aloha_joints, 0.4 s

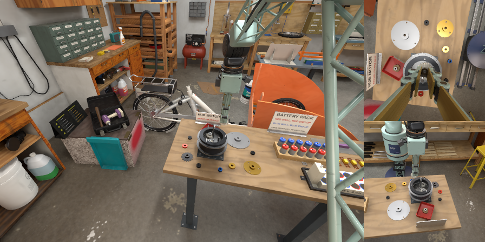R joints -22 33 95 -1 53 103, 765 286 246, 0 -2 -100, -99 -16 0, 17. Torso joints 148. Base. Camera 60 242 732, 74 29 -60, 36 -93 0
[-0.378, 0.577, 1.651, -0.021, 0.922, 1.804, 0.10, 0.148, 0.000, 0.000, 0.000]

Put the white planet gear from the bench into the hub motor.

[-0.387, 0.628, 1.690, -0.001, 0.827, 1.801, 0.00, 0.148, 0.000, 0.000, 0.000]
